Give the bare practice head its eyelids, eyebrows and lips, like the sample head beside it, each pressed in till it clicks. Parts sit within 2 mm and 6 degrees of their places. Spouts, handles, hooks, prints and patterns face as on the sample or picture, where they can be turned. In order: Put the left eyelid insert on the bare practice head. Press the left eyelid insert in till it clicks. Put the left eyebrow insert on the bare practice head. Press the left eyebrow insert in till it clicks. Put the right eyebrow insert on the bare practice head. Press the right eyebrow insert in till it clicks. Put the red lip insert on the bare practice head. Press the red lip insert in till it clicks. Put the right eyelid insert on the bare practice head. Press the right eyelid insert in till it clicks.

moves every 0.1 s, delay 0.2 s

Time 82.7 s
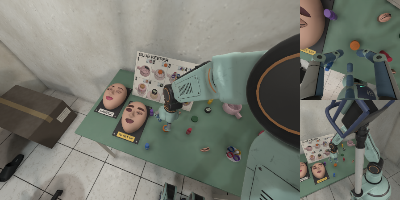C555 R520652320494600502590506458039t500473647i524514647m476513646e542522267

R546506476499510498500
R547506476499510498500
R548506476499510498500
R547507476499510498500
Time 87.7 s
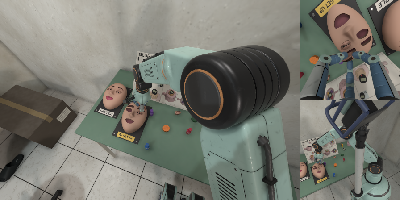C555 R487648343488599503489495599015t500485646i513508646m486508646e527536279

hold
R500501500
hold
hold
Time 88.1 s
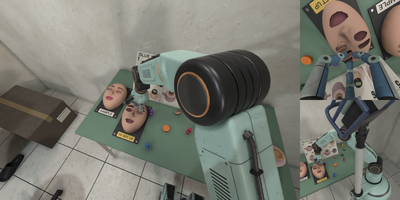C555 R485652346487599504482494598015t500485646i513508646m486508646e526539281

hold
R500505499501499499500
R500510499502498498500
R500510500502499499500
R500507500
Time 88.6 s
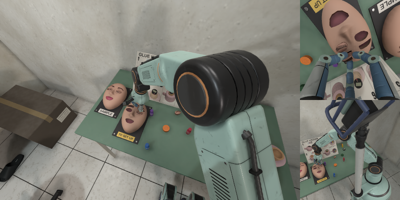C555 R485653346488599505481493598015t500485646i513508646m486508646e526539281

hold
hold
R500501500i496496497m506496496
hold
hold
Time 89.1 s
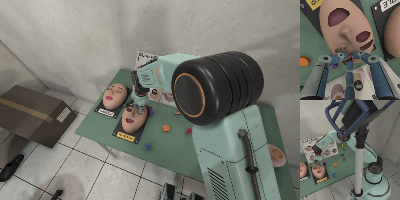C555 R485656346488599506480492598015t500485646i513508646m486508646e525540282

hold
R500501500t500502499i497498499m503498499
Rt500499500i500500501m500500501
Rt500498500i502501500m498501500
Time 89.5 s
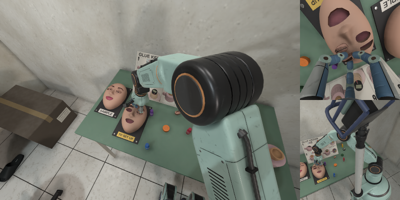C555 R485656346488599506480492598015t500486646i514507646m486508645e525540282

Rt500496500i503501499m497501499
R500500500i502501499m498501499
R500498499
R502493499
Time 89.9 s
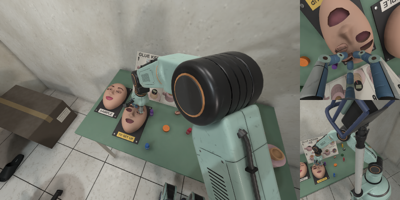C555 R485656346488599506480492598018t500485645i515508646m485510646e525540282

R504489499t500497501m501499500
R503492500t500498501m500499501
R501497500i501501501m499500501
R500500500499500500500
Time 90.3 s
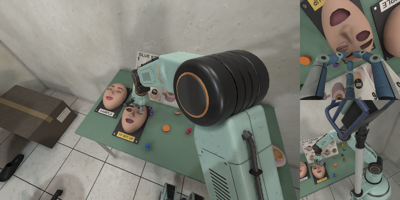C555 R486654345488599506480492598022t500482646i516509646m483510646e526538281

Rt500499500
R500500500
Rt500504500i496498500m504498500
R501501500
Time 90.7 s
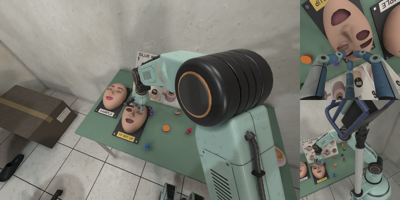C555 R486652345488599505480492598024t500480646i517510647m483510646e526538281

R502503500500500501500t500504500i495498500
R502504499t500504500i495497500m504497500
R502503499t500504500i496497500m504498500
R502503500t500504500i495497500m504498500
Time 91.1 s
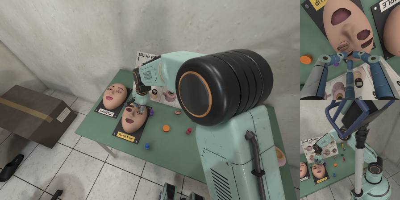C555 R486653345488599505480492598017t500484646i514508647m486508646e527538281

R503503500499500500500t500504500i495497500m504498500
R502505500t500504500i495497500m504497500
R500508500t500504500i495497500m504497500
R500510500t500505500i496498500m505497500
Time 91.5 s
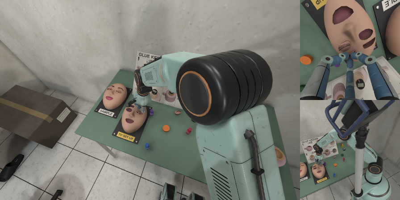C555 R488655345487599504480493598005t500489646i508505647m491506647e527539282

R500513499t500505500
R501515499t500502499i499500500m504499498
R501518499t500507496i493496497m510495494
hold
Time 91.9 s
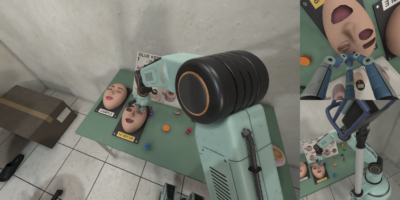C555 R487656346487599505480492598000t500491648i504503646m492504648e527540283

hold
R501504499t500506497i494496498m509496495
R502489499499500499500t500500498i500500499m504499496
R509471497500505499500t500489500i511506501m492506499
R518456494500510499500t500486500i518510501m484510500
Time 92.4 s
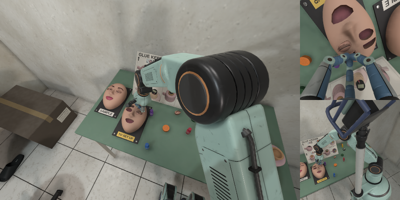C555 R487655345487599505480493598000t500492647i505503646m493503647e527540282

R529459491499512499500t500483501i517510501m484510501
R537466490499512499500
R543473490499512499500
R546477491499512499500
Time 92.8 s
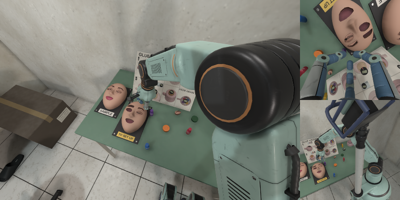C555 R495640343488599506492493599027t500478647i519510647m481511647e533530274

R548480493499512499500
R548483495499512499500
R549484498499512499500
R551484501500513499500
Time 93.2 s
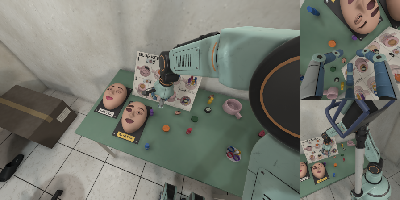C555 R515629339490599507511494599039t500472647i524513647m476514647e543521265

R550485504500512498500
R549485506500512498500
R549485510500512499500
R549485513500512499500
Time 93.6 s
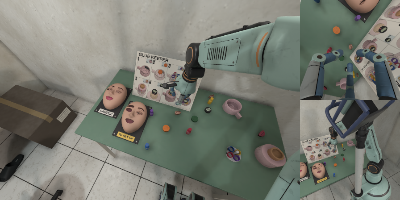C555 R538622339492599508529494595039t500472647i524513647m476514647e551517259

R548485516500513499500
R547485519500513499500
R544485522500512499500
R545485525500512499500
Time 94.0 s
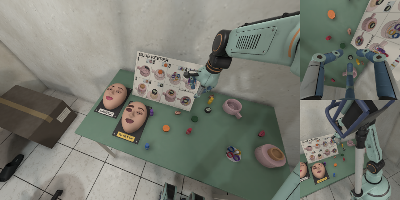C555 R559615344495599510547494588039t500472647i524513647m476514647e557518259

R544487527501512499500
R542491529501512499500
R540501531501513499500
R537512532501513499500
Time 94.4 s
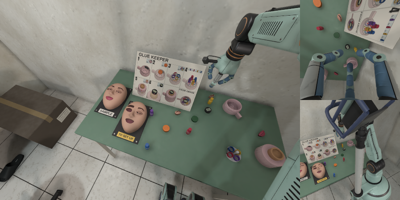C555 R579609355497599510562494578039t500472647i524513647m476514647e563523267

R532525530501512499500
R525536526502512499500
R519544520502512499500
R514549516502512500500
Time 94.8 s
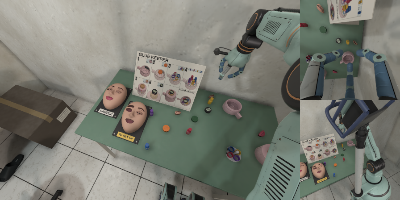C555 R596614368500599511576493565039t500472647i524513647m476514647e571536279

R510551512502512500500
R507551509502512500500
R504553506502512500500
R503552504502512499500
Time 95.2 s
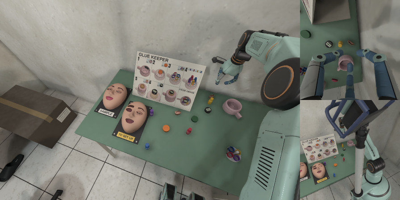C555 R603634376502599513587492549039t500472647i524514647m476514647e575548288

R501547502501511499500
R500541500501509500500
R500529500
R500517500501501500500
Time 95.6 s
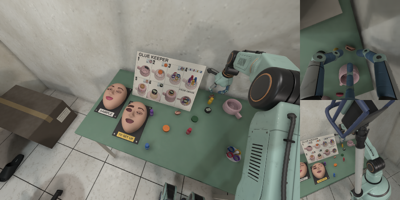C555 R604654378504599514593491535039t500472647i524514647m476514647e577559294

R500509500
hold
hold
hold
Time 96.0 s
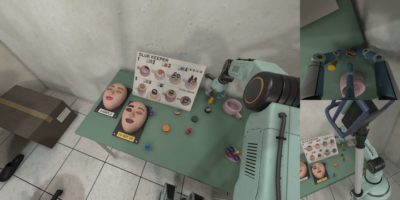C555 R604665378505599515595491529039t500472647i524514647m476514647e577563296

R500511500t500513500i490494500m511494500
R500520501
R500516501t500512500i489494500m511494500
R500507500t500504498i495497498m506497497
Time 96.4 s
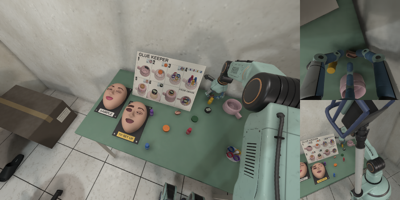C555 R605669378505599515595491529030t500478647i520511647m480512647e578564296

Rt500501499i497498499m502499499
R500501500t500504498i495498497m505497497
Rt500507498i493496497m508495497
hold
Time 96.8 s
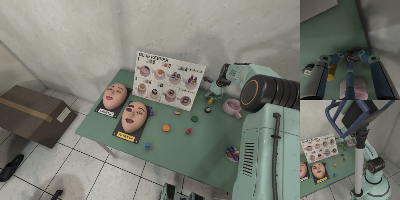C555 R605672378505599515595491529016t500485646i514508647m486508646e578567297

Rt500505498
Ri493496497
R501498500
R502488499
R503475497
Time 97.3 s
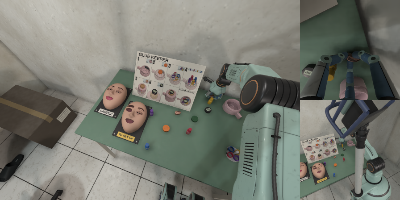C555 R605672378505599515595491529014t500486646i514507646m487508647e578567297

R503463493
R503456486499499500500
R499457477499494499500
R492465469498487499500
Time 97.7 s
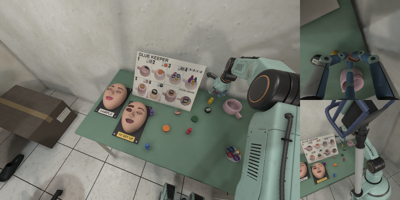C555 R606659376505599515595491529014t500486646i513507646m487508647e578560294

R486476461496481498500
R480489457495478498500
R473497459495477498500
R467501464496477498500
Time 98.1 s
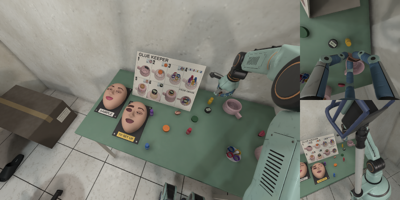C555 R601646361505599513586490549014t500486646i513507646m487508647e575542284

R460502471496477499500
R455501478496477499500
R452500485496477499500
R450499490496477499500
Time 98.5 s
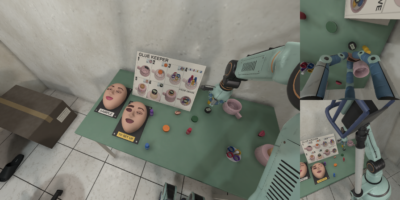C555 R586646346504600509564491576014t500486646i513507646m487507647e568531275

R450499494496477500500
R450499497496477500500
R450498499496477500500
R450498500496477501500
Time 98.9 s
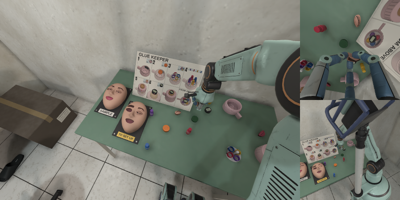C555 R566646342503600505537494593014t500486646i513507646m487507647e559527273

R451498502496478501500
R451497504497478501500
R450497505497477502500
R450497505497477502500
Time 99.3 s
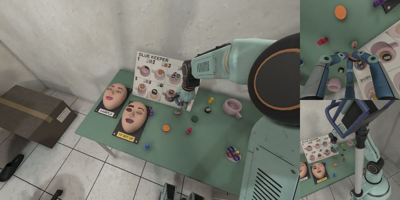C555 R541645342503600500498500600014t500486646i513507646m487507647e550528274

R449498505497477502500
R450498506497477502500
R451499506497477502500
R450499506497477502500i494497497m508496496
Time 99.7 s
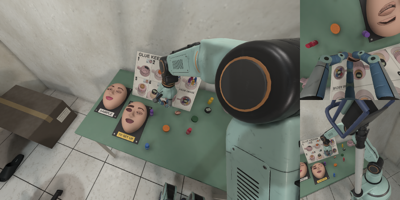C555 R519643344501600496463504593014t500486646i513507646m487507647e540532278

R450500506497478503500
R450501505497478503500
R450503505498477503500
R450506506498477504500
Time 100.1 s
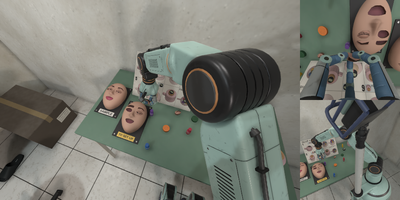C555 R499643347501600492437507577014t500486646i513507646m487508647e530539282

R458511505498480503500
R468516503498484503500
R483516502499491502500
R495514501
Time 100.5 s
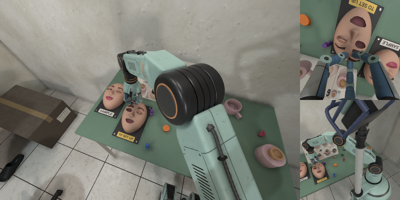C555 R477647349500599488413506549014t500486646i513507646m487508647e518550287

R500509500
R501504500
hold
hold
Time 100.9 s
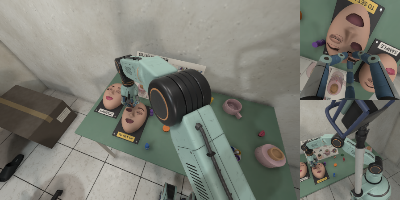C555 R474652349500599487410505544014t500486646i513507646m487508647e515555289

hold
R500505500502499500500
R500510500504498499500
R500510500
R500507500
